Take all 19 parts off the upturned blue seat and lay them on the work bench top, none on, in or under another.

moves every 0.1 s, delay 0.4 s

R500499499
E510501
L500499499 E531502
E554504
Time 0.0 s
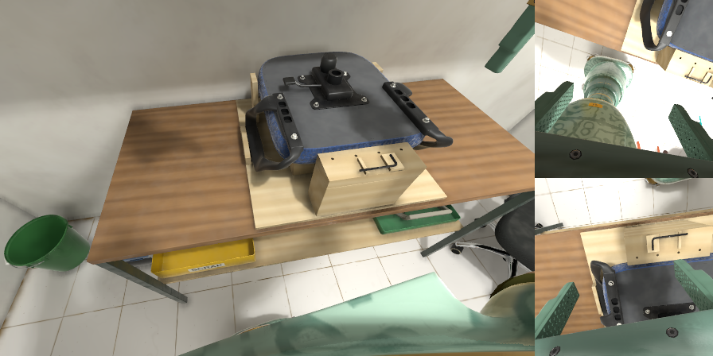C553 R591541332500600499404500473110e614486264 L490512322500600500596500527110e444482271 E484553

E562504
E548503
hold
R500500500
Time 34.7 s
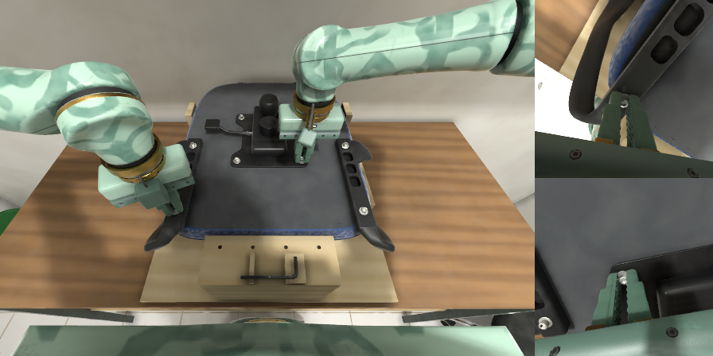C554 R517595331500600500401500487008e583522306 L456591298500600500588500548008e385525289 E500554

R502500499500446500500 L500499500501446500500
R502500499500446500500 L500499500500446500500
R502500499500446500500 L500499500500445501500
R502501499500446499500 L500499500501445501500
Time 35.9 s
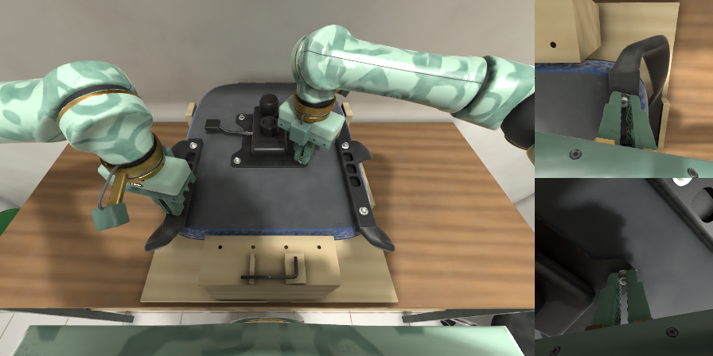C554 R516595331499600500587501451008e585544306 L456591298500600500401500514008e384539289 E500554

R502501499500446499500 L500499500500446500500
R502501498500445500500e495520497 L500499500500446501500
R502502498500445500500 L500499499500446501500
R502502498499446499500 L500499499501446501500
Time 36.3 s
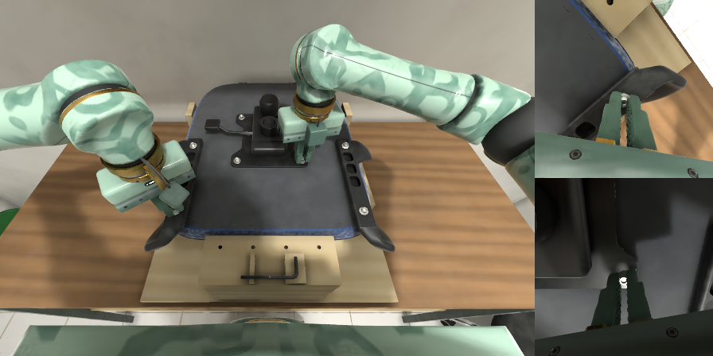C554 R516595331499600500594501533008e584551305 L456591298500600500424500436008e385544290 E500554

R502502498499447499500 L500499499500447501500
R501502498500464500500 L500499499500464500500
R501502498500486500500 L500499499500486500500
hold
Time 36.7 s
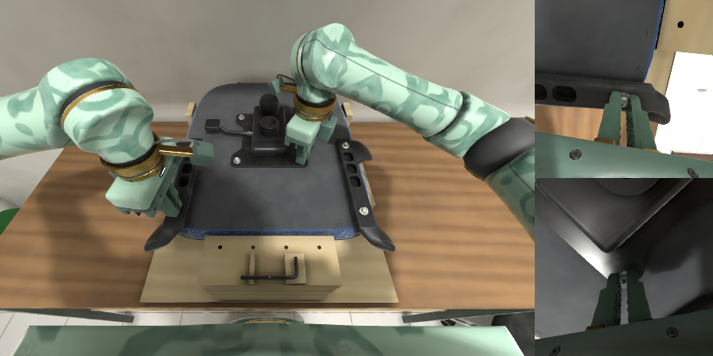C554 R516594331499600501539500592008e582558304 L456591298500600500496500400008e386550289 E500554

R501502498499500499500
hold
R500499499500500500500
hold
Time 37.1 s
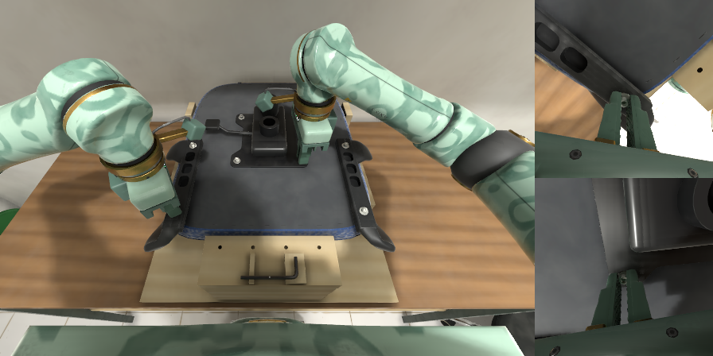C554 R516594331499600501487499599008e580563303 L456591298500600500548500412008e387555289 E500554

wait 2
R501500499500500500510 L500499499500500500510
R501501498500500500508 L500499499500500500508
R501502498500504499500 L500500499500503500500
R500501499500524499500 L500500500500523500500
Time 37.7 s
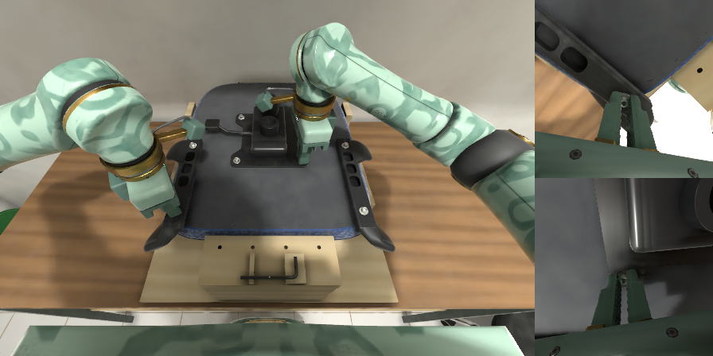C554 R516594331499600500487499599008e580562303 L456591298500600500547500412008e387555289 E500554

R500500500500544500500 L500500500500544500500
R500500500500553500500 L500499500500553500500
R500499499500554500500e505485503 L500499499500554500500
R500499499500554500500 L500500499500554500500
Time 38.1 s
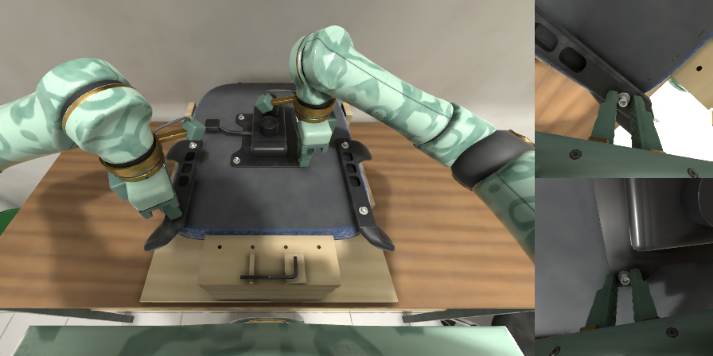C554 R517595331500600500494500600016e580562303 L456591298500600500541500409016e386555289 E500554

R500499500500554500500 L500500499500554500500
R500498500501555500500 L500499500500554500500
R500499500501555500500 L500499500500554500500
R500499500500554500500 L500499499500554500500
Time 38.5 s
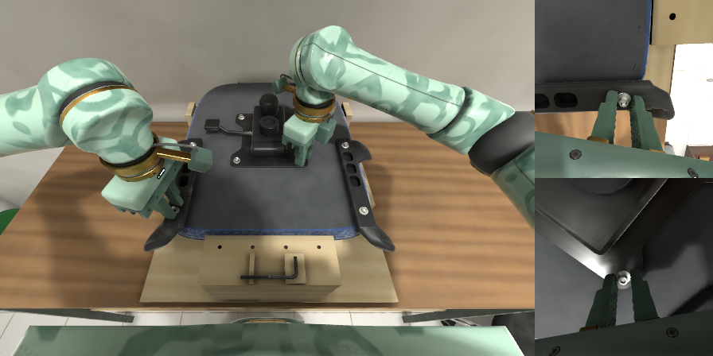C554 R517595331500600500567500574016e583555305 L456591298500600500464500407016e385548289 E500554

R500499500500554500500e502487501 L500500499499554500500
R500499500500554500500 L500500500499554500500
R500499500500554500500 L500499500500555500500
R500499499500554500500 L500499499500555500500
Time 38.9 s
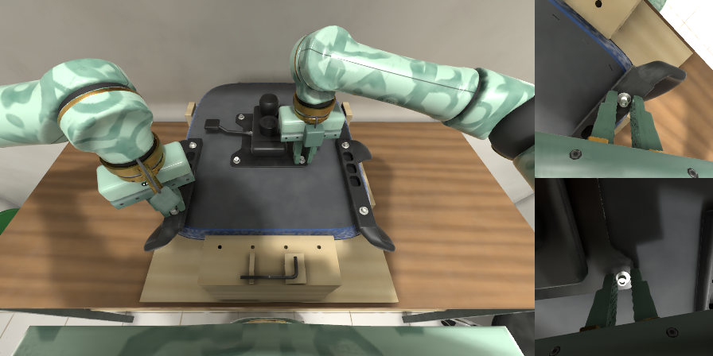C554 R517595331500600500600500499016e585548306 L456591298500600500407500464016e384542290 E500554

R500499499500555500500 L500500499499555500500
R500499500500554500500 L500499500499554499500
R499499500500554500500 L500499500500554499500
R499499499500554500500 L500500499500554500500
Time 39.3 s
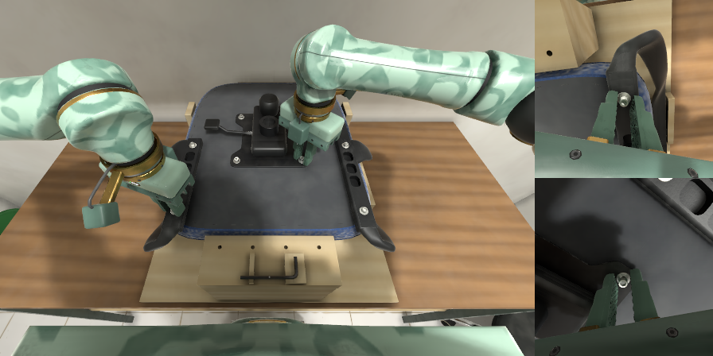C554 R517595331500600500567500426016e585541306 L456591298499600500411499546016e384536290 E500554

R500499499500554500500 L500500499500554500500
R500499500500554500500 L500499500500554500500
R500499500500551501483 L500499500500551500484
R500499500500532501500 L500499499499532500500
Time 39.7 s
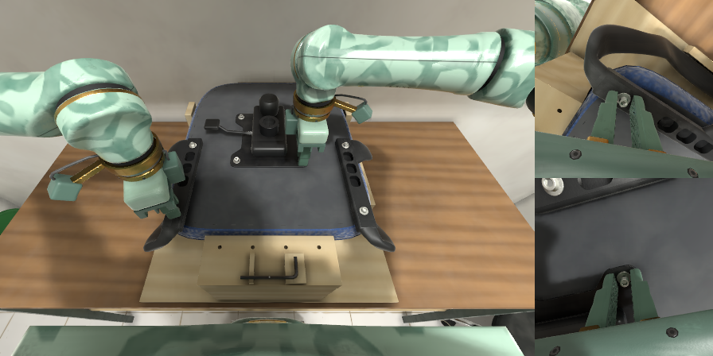C554 R517595331500600500489500401016e585533306 L456591298500600500474500597016e384532289 E500554

R500499500500507500500 L500499499500507500500
R501499500500478500500 L500499499500478500500
R501499500500455500500 L500499499500456500500
R501499500500446500500 L500499499500447500500
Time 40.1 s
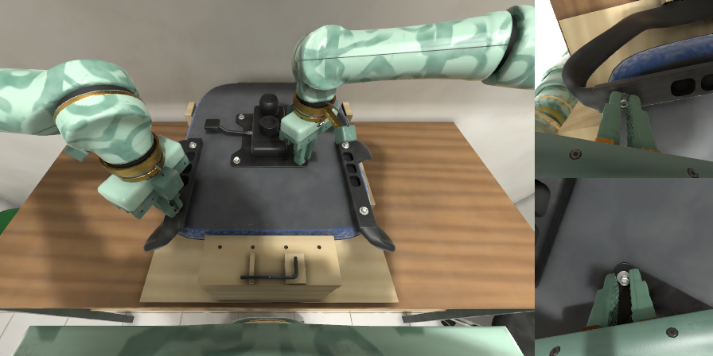C554 R517595331500600500423500436008e584526306 L456591298500600500548500588009e385527289 E500554

R501499500501445500500 L500499500500445500500
R501499500501445500500 L500499500500445500500
R501499499500446500500 L500499500501446500500
R501499499500445500500 L500499500501445500500
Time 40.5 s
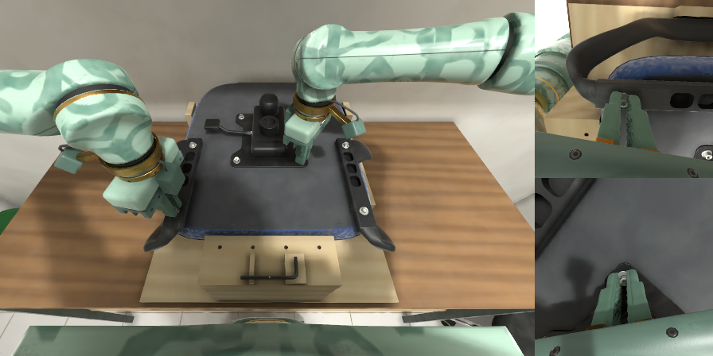C554 R517595331500600499455499410008e584528306 L456591298500600500510500600009e384529289 E500554

R501500499501446500500e501519499 L500499500501445500500
R501500499501446500500 L500499500501446501500
R501500499500446500500 L500499500500446501500
R502500499500446499500 L500499500500446500500
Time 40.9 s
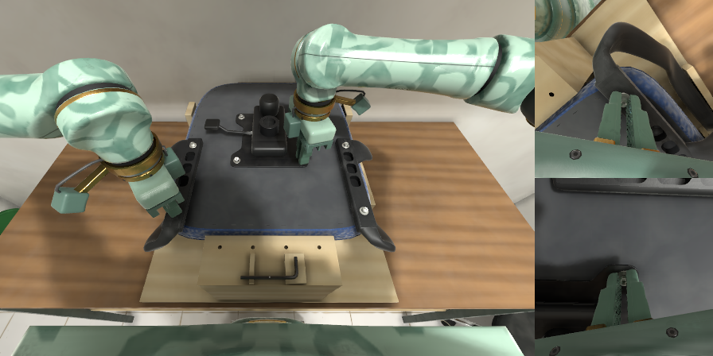C554 R517595331499600499537500407008e585535306 L456591298500600500432500573009e384534289 E500554

R502500498500445500500 L500499500501446500500
R502500498500445500500e498519498 L500499500501445501500
R502499498500445500500 L500499499500445501500
R502499498500446500500 L500498499500446501500
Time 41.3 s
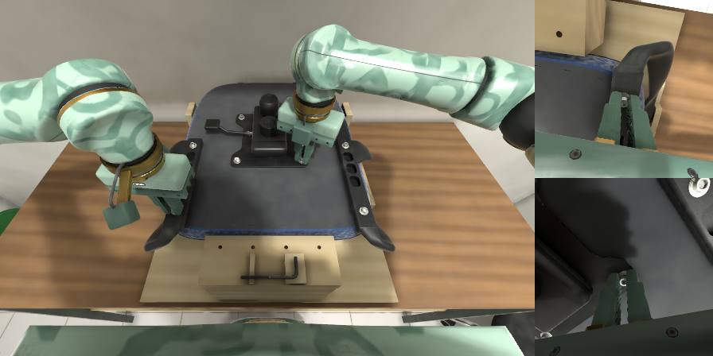C554 R516595331499600500593500464008e585543306 L456591298500600499400500499009e384539289 E500554

R502499498500446500500 L500498499501446501500
R502499498500445499500 L500499499501446501500
R502498498500445499500e494517497 L500499499500445500500
R502499498499446500500 L501499500500446500500
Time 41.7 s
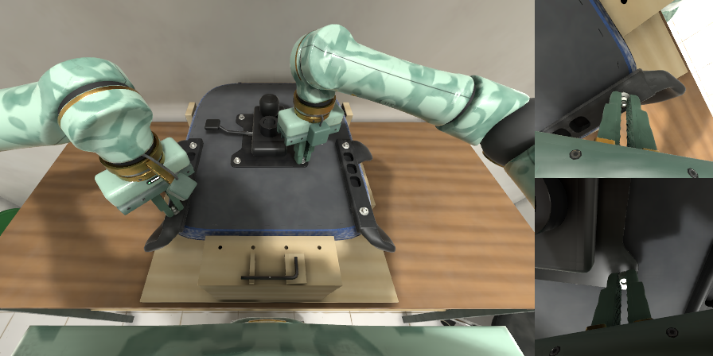C554 R516595331499600500589501546008e584551305 L456591298500600499434500425009e385545289 E500554

R502500498499449500500 L501499499500450500500
R501500498500469500500 L501499499500469500500
R501500498500489499500
hold
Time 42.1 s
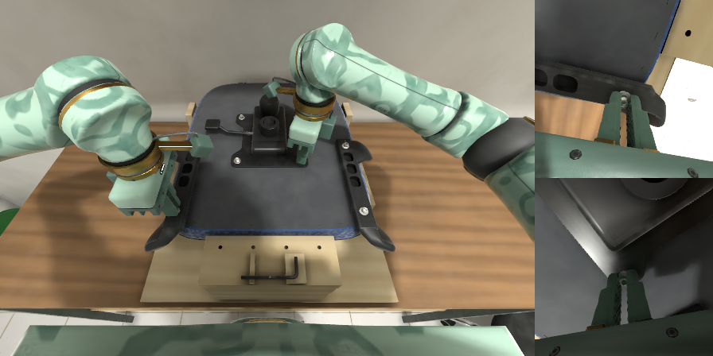C554 R517594331499600500526500597008e582558304 L456591298500600500511500401009e386551289 E500554

L501499499500500501500
hold
hold
hold
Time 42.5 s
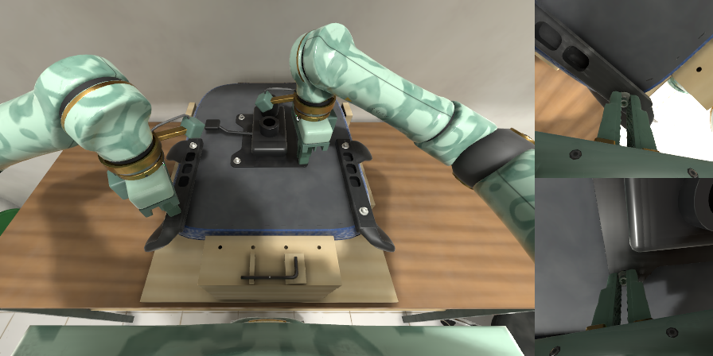C554 R517594331500600500487500599008e580562303 L456590298500600500547500412009e387555289 E500554

hold
L500499498
hold
L501499498
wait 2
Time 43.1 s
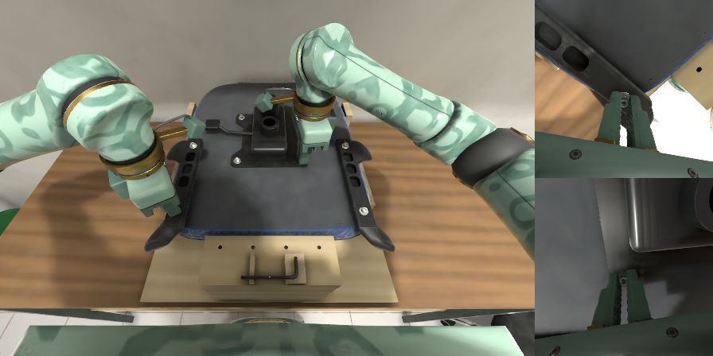C554 R517594331500600500487500599008e580562303 L456590298499600499547500412009e387554289 E500554

hold
R501495498 L500496499
R502490498 L500492499
R504484497499504500500 L501486499
R507479496499510500500 L500482500
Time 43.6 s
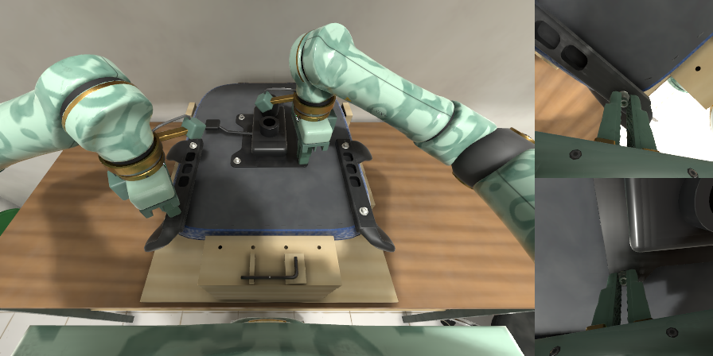C554 R517594331500600500487500599008e580562303 L456590298499600499547500412009e387554289 E500554

R517478492498522500500 L496479499500502500500
R527481487496533500500 L490479497499506500500
R536486484494542498500 L480482493496512499500
R542492482493548497500e541477482 L469486490494518499500
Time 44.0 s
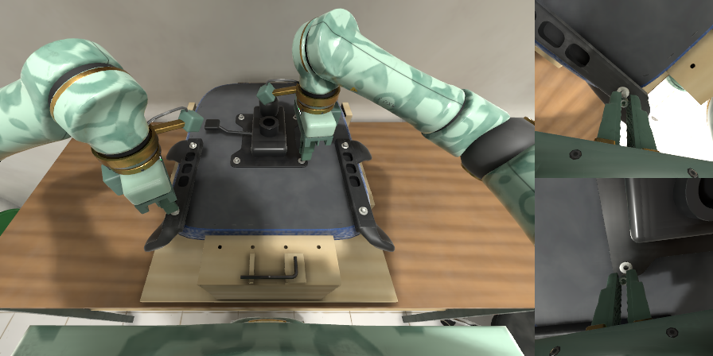C554 R518589331500600500491501600008e581558304 L456586298499600500547500412009e387552290 E500554

R544496482493549496500e541482477 L459492487493524499500
R545498482493549494500e539482474 L454496484492527498500
R546499482493550493500 L452500482492528497500
R546499482493550492500 L453504482491528496500
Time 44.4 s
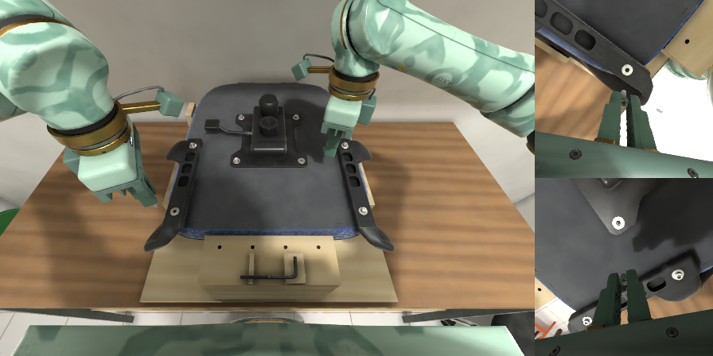C554 R531582325500600493544506590008e594545302 L449577296500600496535496406008e383546288 E500554

R546499482493549490500 L457511484491528496500
R546500482493550489500 L461520485492529495500
R545501482493549488500 L467530486492528494500
R544504482493548487500 L470538488492528493500
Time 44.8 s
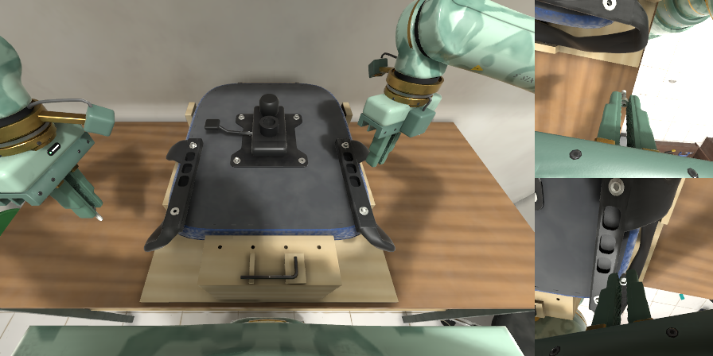C554 R551582317499599484594506535008e611538291 L429576289501599484494484401008e368540268 E500554

R539512481493548486500 L473541489492528492500
R534521480493548484500 L477542489492527491500
R530528479493547483500 L483543490492526490500
R527533479493546482500 L489545492493526489500
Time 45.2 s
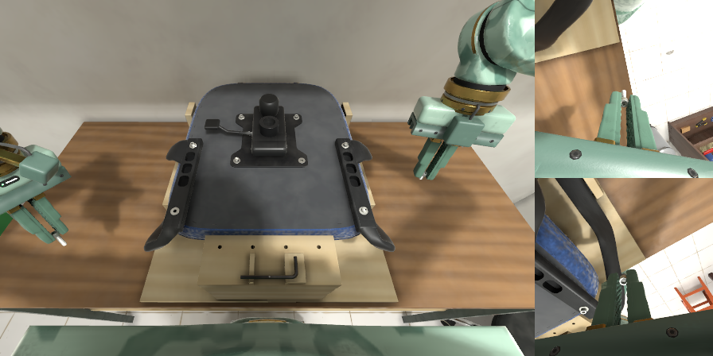C554 R571582310499597474592490461008e623532276 L413587283500596471452475416008e361538250 E500554

R525536479494546481500 L496548494493526488500
R523536480494545480500 L501548496492526487500
R518537482494545480500 L502547496493524486500
R512540486494545479500 L502545496494522487500e508518520
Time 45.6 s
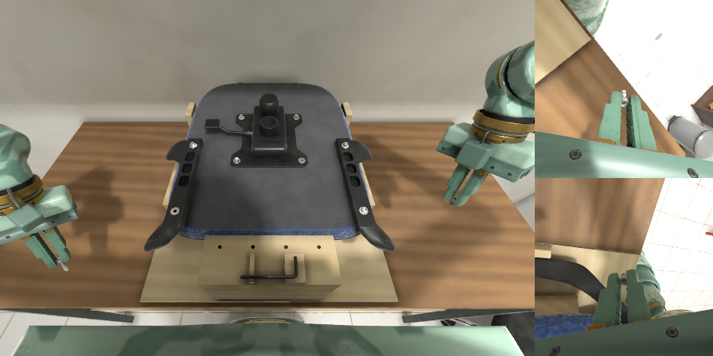C554 R585592301500594465538468413008e630533265 L404606278500591458419475446008e360540245 E500554

R505544489494544477500 L501539497495518489500
R500545492494543476500e492509519 L501530499496512492500
R498545494494543475500e489508524 L501521500498506496500
R498544494495541476500 L500513502500503499500
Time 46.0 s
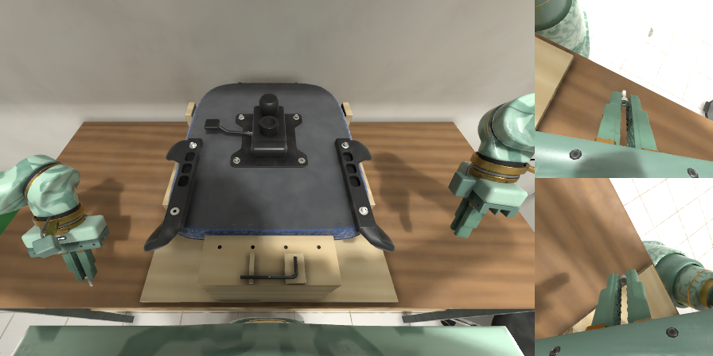C554 R594609293500590456463459416008e632537259 L404628276500585448402490483008e363549252 E500554

R498541494496535478500 L500509504
R498535496497527482500 L500507504
R499525498499516489500 L500506504
R500516500500508495500 L500507503
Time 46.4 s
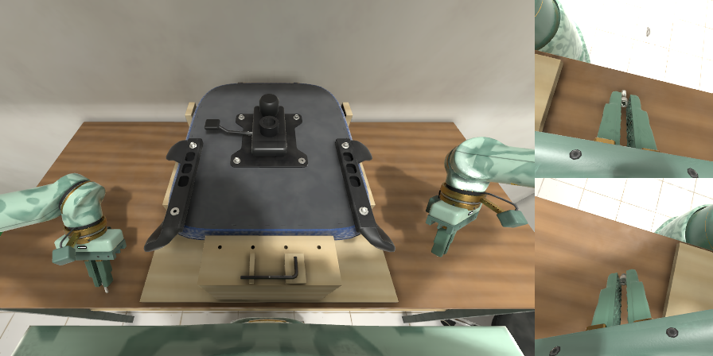C554 R594629289500585447409478464008e629541267 L404640275500582443400499500008e366555259 E500554

R499508501 L500506501
R499503501 L500504500
R500502501
hold
